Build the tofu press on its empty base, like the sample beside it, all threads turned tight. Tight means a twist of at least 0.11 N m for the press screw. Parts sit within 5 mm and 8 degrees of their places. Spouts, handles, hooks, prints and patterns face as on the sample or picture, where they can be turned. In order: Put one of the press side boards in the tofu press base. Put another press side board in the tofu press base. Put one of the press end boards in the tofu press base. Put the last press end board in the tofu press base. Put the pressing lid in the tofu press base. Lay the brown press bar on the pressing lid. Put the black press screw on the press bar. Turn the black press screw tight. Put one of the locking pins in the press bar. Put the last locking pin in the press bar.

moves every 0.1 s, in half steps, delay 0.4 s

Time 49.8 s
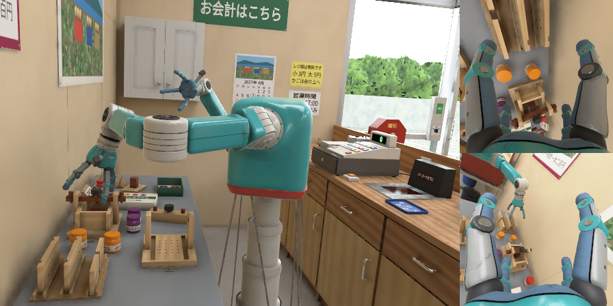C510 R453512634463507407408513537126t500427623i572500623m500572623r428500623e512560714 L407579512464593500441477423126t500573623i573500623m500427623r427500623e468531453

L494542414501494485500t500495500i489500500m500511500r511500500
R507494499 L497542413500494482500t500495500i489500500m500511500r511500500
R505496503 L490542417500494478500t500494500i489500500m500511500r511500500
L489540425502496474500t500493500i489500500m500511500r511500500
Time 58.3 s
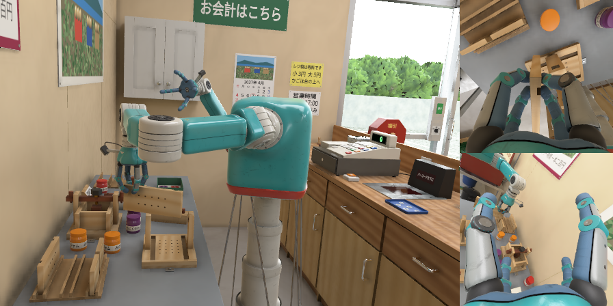C510 R453512635463507407408513537126t500427623i572500623m500572623r428500623e512560714 L435580522500600500448500585016t500513623i516500623m500484623r486500622e465532456

L519496530500536500500i467499475m502533475r530499478
L519496530500536500500i467499475m502533475r530499478
L520498530500536500500i467499475m502533474
L520498532500536500500i467499475m502533475r530499478
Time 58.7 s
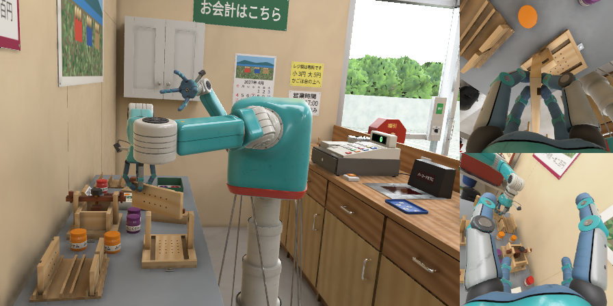C510 R453512634463507407408513537126t500427623i572500623m500572623r428500623e512560714 L439580529500600500474500597016t500513623i516500623m500484623r486500622e461533460

L520496532498538499500i467499475m502533475r530499478
L520496530498538499500i467499475m502533475r530499478
L520498530501536498500i467499475m502533475r530499478
L519498530501536498500i467499475m502533475r530499478
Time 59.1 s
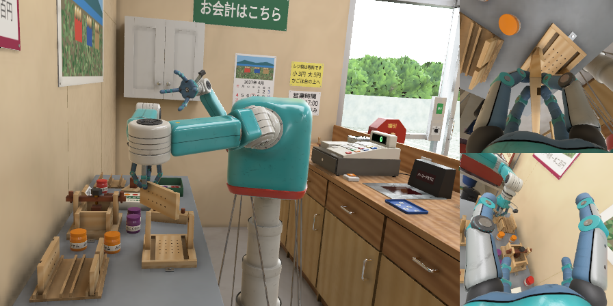C510 R453512635463507407408513537126t500427623i572500623m500572623r428500623e512560714 L443581535500600500501500600016t500513623i516500623m500484623r486500622e457535465

L519498530500536500500i467499475m502533475r530499478
L517504529500532500500i467499475m502533475r530499478
L515526523500528500500i467499475m502533475r530499478
L512550520500524500500t501479487i467499475m502533475r530499478
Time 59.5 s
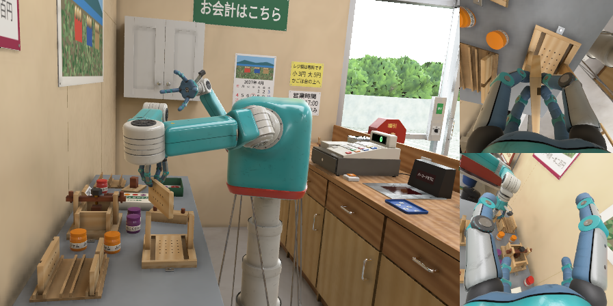C510 R453512635463507407408513537126t500427623i572500623m500572623r428500623e512560714 L447580542500600500529500596016t500513623i516500623m500484623r486500622e453536471

L510566512500516500500t501479487i467499475m502533475r530499478
L504572504t501479487i467499475m502533475r530499478
L502562501t501479487i467499475m502533475r530499478
L503544499t501479487i467499475m502533475r530499478
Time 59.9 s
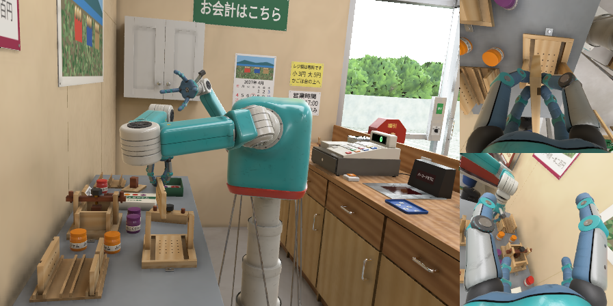C510 R453512635463507407408513537126t500427623i572500623m500572623r428500623e512560714 L450583549500600500552500586016t500513623i516500623m500484623r486500622e450539477

L503522499t501479487i467499475m502533475r530499478
Lt501479487i467499475m502533475r530499478
Lt501479487i467499475m502533474r530499478
Lt501479487i467499475m502533474r530499478
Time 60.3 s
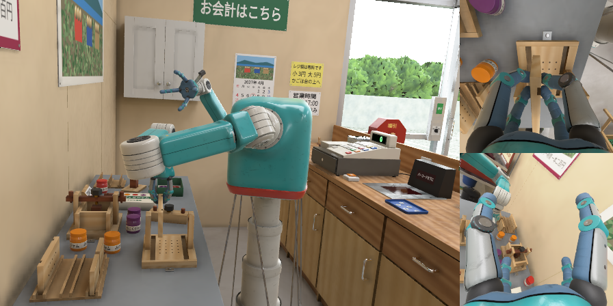C510 R453512635463507407408513537126t500427623i572500623m500572623r428500623e512560714 L451598550500600500558500582016t500513623i516500623m500484623r486500622e452548478

L498498499t501479487i467499475m502533474r530499478
L489510499499500502500t501479487i467499475m503533474r530499478
L481524497t501479487i467499475m503533474r530499478
L481532497498502504500t501479487i467499475m503533475r530499478
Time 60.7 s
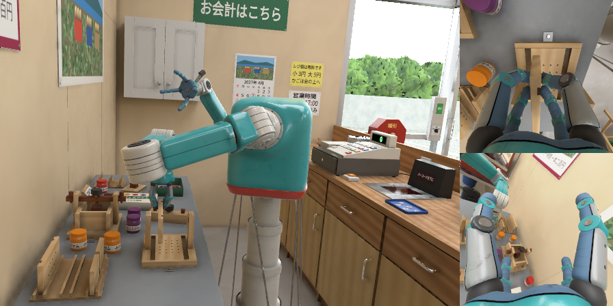C510 R453512635463507407408513537126t500427623i572500623m500572623r428500623e512560714 L451601550500600500558500582016t500513623i516500623m500484623r486500622e452550478

L484534496t501479487i467499475m503533475r530499478
L492534498t501479487i467499475m503533474r530499478
L498530499t501479487i467499475m503533474r530499478
L501518498t501479487i467499475m503533474r530499478
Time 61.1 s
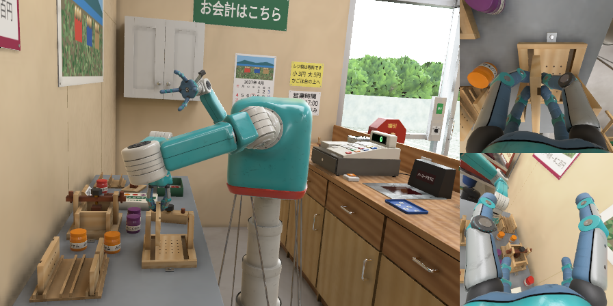C510 R453512635463507407408513537126t500427623i572500623m500572623r428500623e512560714 L449604550500600500558501582016t500513623i516500623m500484623r486500622e453551478

Lt501479487i467499475m503533474r530499478
Lt501479487i467499475m503533474r530499478
L502496501t501479487i467499475m503533474r530499478
Lt501479487i467499475m503533474r530499478
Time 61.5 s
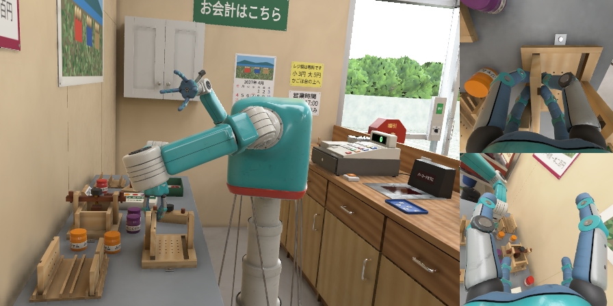C510 R453512635463507407408513537126t500427623i572500623m500572623r428500623e512560714 L446612550498600499558502581016t500513623i516500623m500484623r486500622e454554478

L500498500500498500500t501479487i467499474m503533474r530499478
Lt501479487i467499474m503533474r530499478
L503500499t501479487i467499474m503533474r530499478
L503502499t501479487i467499475m503533474r530499478
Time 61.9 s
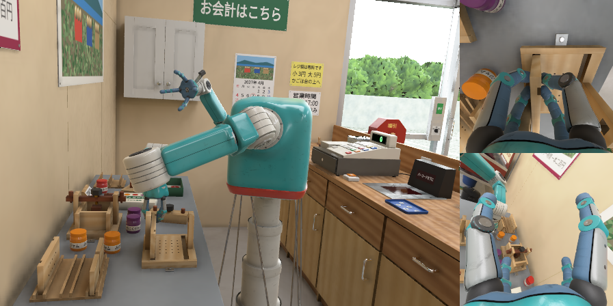C510 R453512635463507407408513537126t500427623i572500623m500572623r428500623e512560714 L446613549498600499558502581016t500513623i516500623m500484623r486500622e454555478

L502504501t501479487i467499475m503533474r530499478
L500506500t501479487i467499475m503533474r530499478
L500508500t501479487i467499474m503534474r530499478
L502508501t501479487i467499474m503533474r530499478
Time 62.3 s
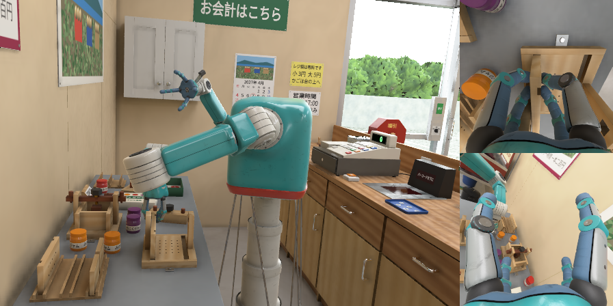C510 R453512635463507407408513537126t500427623i572500623m500572623r428500623e512560714 L446613549498600499558502582016t500514623i516500623m500484623r486500622e454555478

L502512501t501479487i467499474m503533474r530499478
L500510500t501479487i467499474m503533474r530499478
Lt501479487i467499474m503533474r530499478
L502500501503500499500t501479487i467499474m503533474r530499478
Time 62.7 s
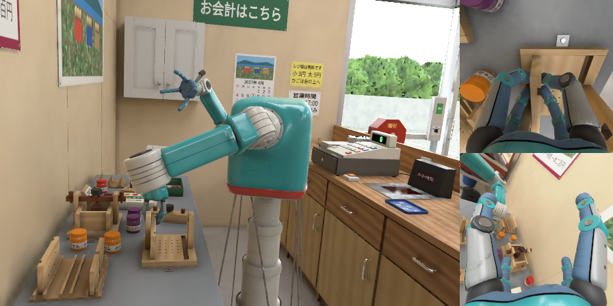C510 R453512635463507407408513537126t500427623i572500623m500572623r428500623e512560714 L446615549498600499558502582016t500514623i516500623m500484623r486500622e454556478

Lt501479487i467499474m503533474r530499478
L502500501500500500500t501479487i467499474m503533474r530499478
Lt501479487i467499474m503533474r530499478
Lt501479487i467499474m503533474r530499478
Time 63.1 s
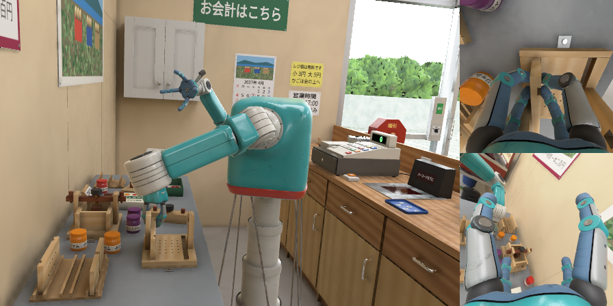C510 R453512635463507407408513537126t500427623i572500623m500572623r428500623e512560714 L446617549498600499557502582016t500514623i516500623m500484623r486500622e455557478

Lt501484491i473499482m502527482r524499485
L502498501t500494497i490500495m501510495r509500496
Lt500501500i501500500m500499500r499500500
Lt500502500i502500500m500498500r498500500
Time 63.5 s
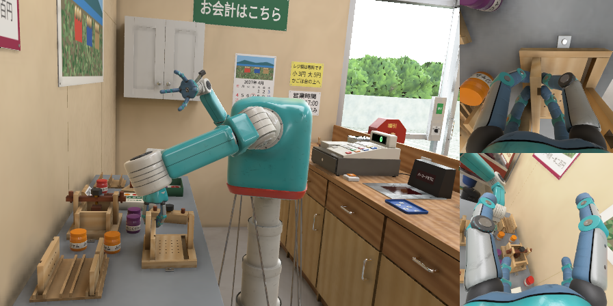C510 R453512635463507407408513537126t500427623i572500623m500572623r428500623e512560714 L446617549498600499557501582016t500514623i516500623m500484623r486500622e455557478

L502496501t500503500i503500500m500497500r497500500
L503494499t500504500i503500500m500497500r496500500
L503488499t500510500i509500500m500491500r490500500
L500472500
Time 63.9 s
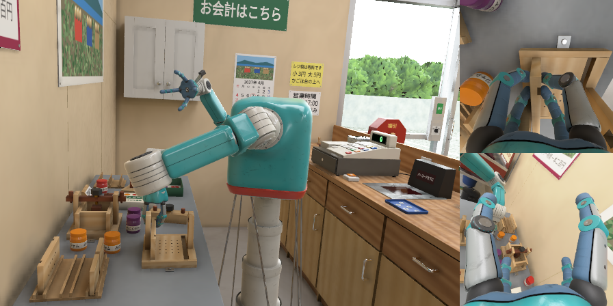C510 R453512635463507407408513537126t500427623i572500623m500572623r428500623e512560714 L446617549499600499557501582019t500515623i517500623m500483623r485500623e455557478

L500452500i505500500m500495500r494500500
L499432497t500502500i501500500m500499500
L495420493501500503500
L479424480504500509500
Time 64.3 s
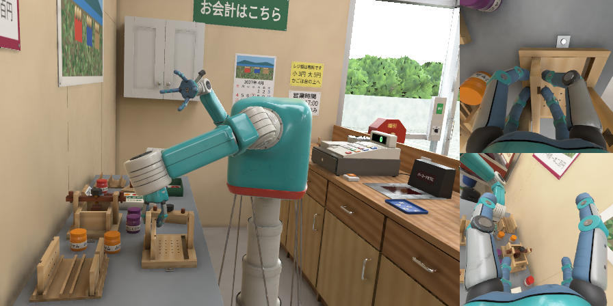C510 R453512635463507407408513537126t500427623i572500623m500572623r428500623e512560714 L446616549499600500557501582029t500521623i522500623m500478623r480500623e455556478

L461440467508500515500
L443462453507498521500
L430484443505498525500
L424500437503498524500
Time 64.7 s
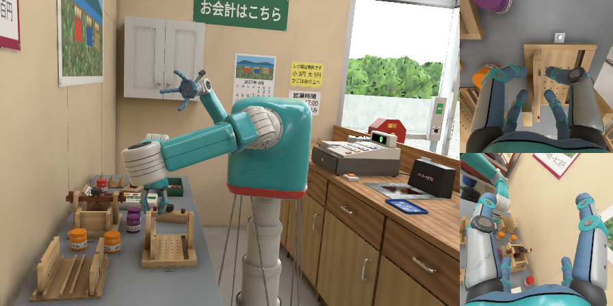C510 R453512635463507407408513537126t500427623i572500623m500572623r428500623e512560714 L446603549498600500558501582040t500527623i527500623m500473623r474500623e453549477

L421506435501498521500
L420510437497500514500
L420514437496500507500
L420516437496498500500
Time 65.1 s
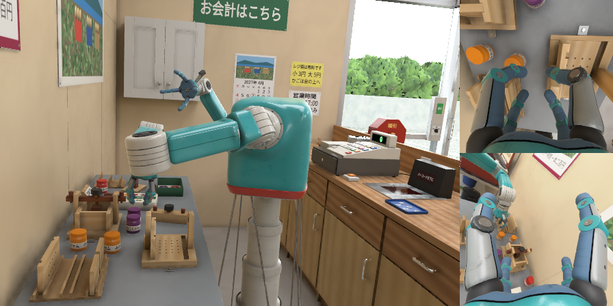C510 R453512635463507407408513537126t500427623i572500623m500572623r428500623e512560714 L434595540483598505556506582040t500527623i526500623m500474623r474500623e457542466

L420516437495498493500
L419514439495498484500
L421514440496498478500
L423514443497498474500
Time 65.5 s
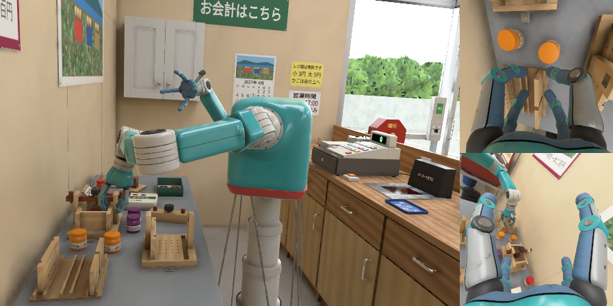C510 R453512635463507407408513537126t500427623i572500623m500572623r428500623e512560714 L416597526473596504555512583040t500527623i526500623m500474623r474500623e463540459

L433512451499500475500
L448506460501500480500
L465504471500500487500
L482502482499500493500
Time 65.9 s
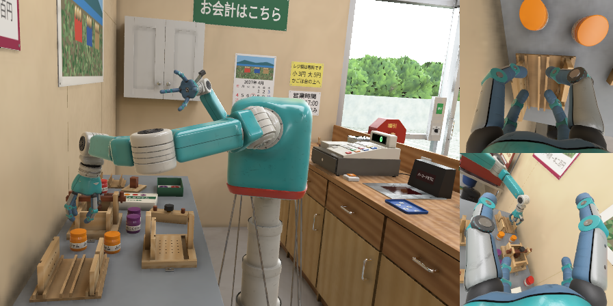C510 R453512635463507407408513537126t500427623i572500623m500572623r428500623e512560714 L398601512483599500555509583040t500527623i526500623m500474623r474500623e460540463

hold
hold
hold
L504514497499498502500
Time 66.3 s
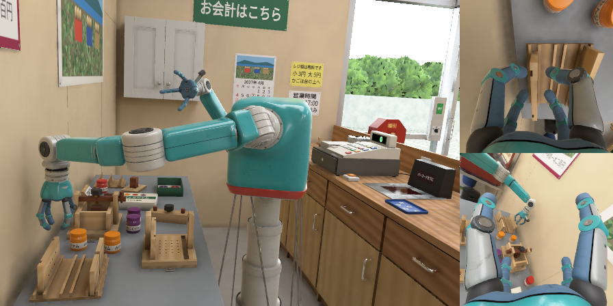C510 R453512635463507407408513537126t500427623i572500623m500572623r428500623e512560714 L387604503499600501555500583040t500527623i526500623m500474623r474500623e453541473

L504532496
L504542497
L501544498
L503540499
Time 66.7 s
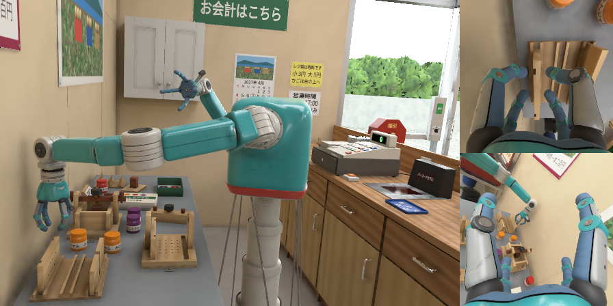C510 R453512635463507407408513537126t500427623i572500623m500572623r428500623e512560714 L386604502500600500556500583040t500527623i526500623m500474623r474500623e452541474

L503528499
L501512498
hold
L502498501
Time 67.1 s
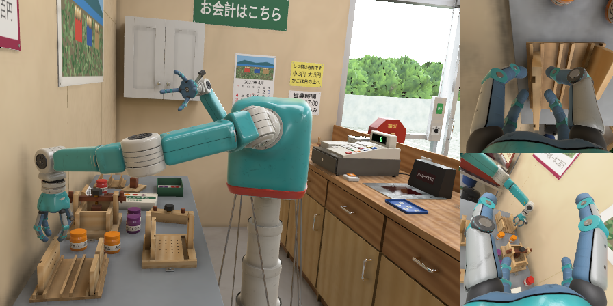C510 R453512635463507407408513537126t500427623i572500623m500572623r428500623e512560714 L386613502500600500555500584040t500527623i526500623m500474623r474500623e452546475

hold
Lt500495500i496500500m500504500r503500500
L502500501t500494500i495500500m500505500r504500500
Lt500494500i495500500m500505500
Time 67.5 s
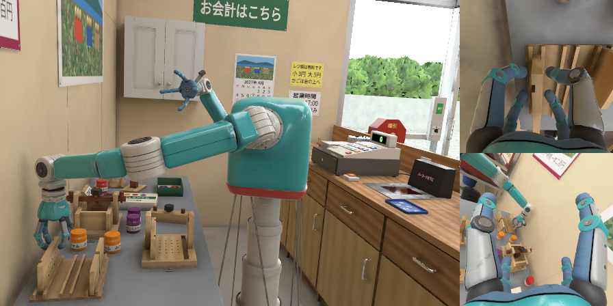C510 R453512635463507407408513537126t500427623i572500623m500572623r428500623e512560714 L386617502500600500555500584040t500527623i526500623m500474623r474500623e452548476

L502500501t500494500i495500500m500505500r504500501
Lt500494500i495500500m500505500r504500501
Lt500494500i494500500m500506500r505500500
Li494500500m500506500r506500500
Lt500500499i500500499m500501499r506500499
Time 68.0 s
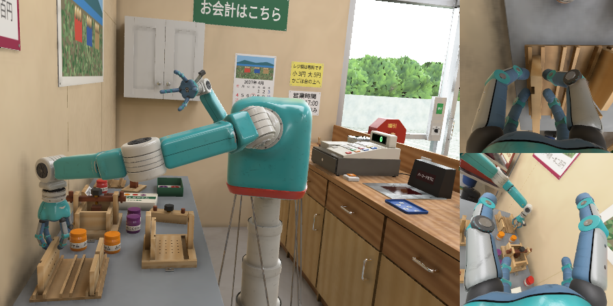C510 R453512635463507407408513537126t500427623i572500623m500572623r428500623e512560714 L386617502500600500555500584029t500520623i522500623m500478623r477500623e452548476

Li500500499m500500499r506500500
Lt500492497i490500496m500510496r507500497
Lt500483492i476500488m500523488r519500489
Lt500476486i466500478m500533478r530500478
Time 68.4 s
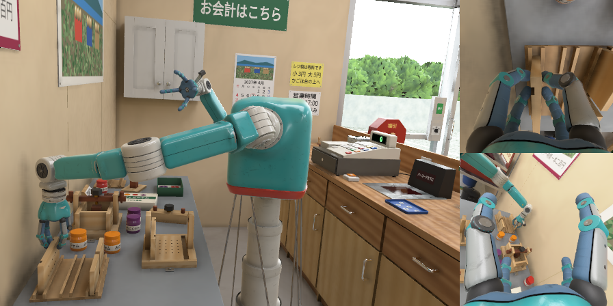C510 R453512635463507407408513537126t500427623i572500623m500572623r428500623e512560714 L386618502500600500555500584021t500516624i518500624m500482624r482500624e452548477

Lt500475484i466500475m500534475r531500476
L503494499
L503488499
L502472501i467500476
L502452501
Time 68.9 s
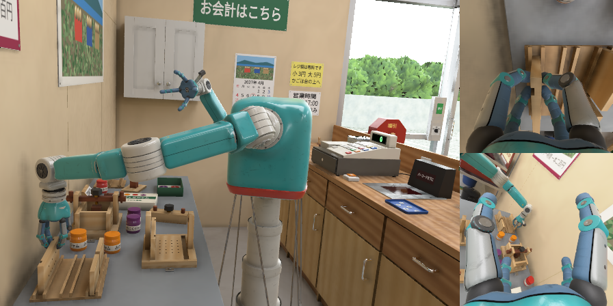C510 R453512635463507407408513537126t500427623i572500623m500572623r428500623e512560714 L386618502500600500555500584017t500514623i516500623m500484623r485500623e452548476

L501432498
L502416501
L506408505
L515408514
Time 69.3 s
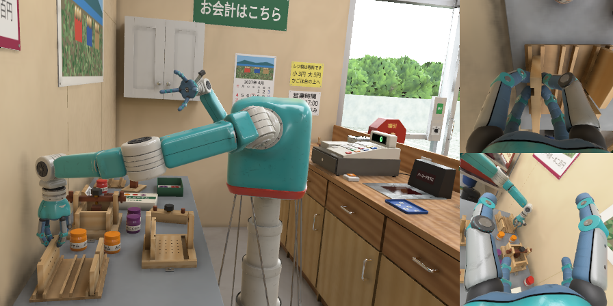C510 R453512635463507407408513537126t500427623i572500623m500572623r428500623e512560714 L386615502500600500555500584016t500514623i516500623m500484623r486500623e453547476

L534420531500504500500
L551436546500508500500
L560444555500508500500
L562446558498508499500
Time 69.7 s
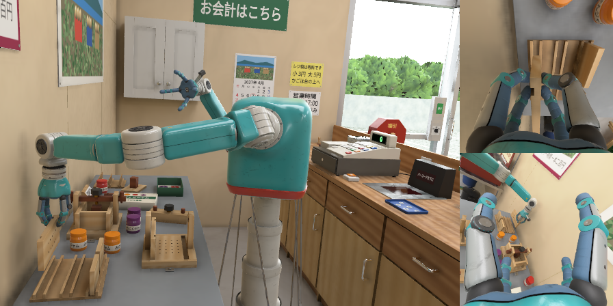C510 R453512635463507407408513537126t500427623i572500623m500572623r428500623e512560714 L387599503500600500555500584016t500514623i516500623m500484623r486500623e453539472

L560452555499508497500
L551458550501508498500
L539466538500506500500
L529474526500504500500m501533476
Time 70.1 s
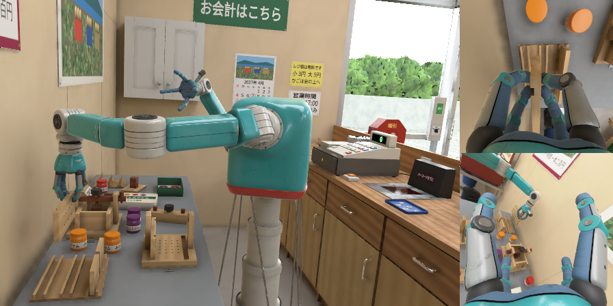C510 R453512635464507407408513537126t500427623i572500623m500572623r428500623e512560714 L396585512499600500558500581016t500514623i516500623m500484623r486500623e455532468

L518486513
Lm501533476
Lm501533476
L500496500m501533476
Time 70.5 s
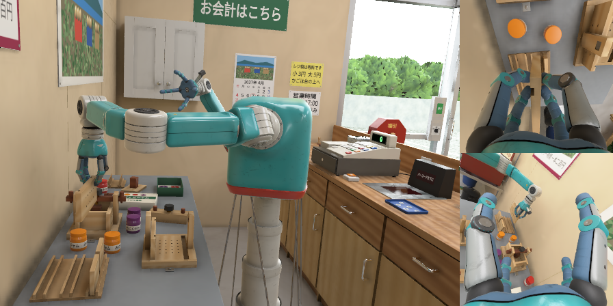C510 R453512635464507407408513537126t500427623i572500623m500572623r428500623e512560714 L407576522499600500563501578016t500514623i516500623m500484623r486500623e455529468

Lm501533476 B500500501
Lm502533476 B500500509
Lm502533476 B500500524
R502496496 L504498497m502533476 B500500542
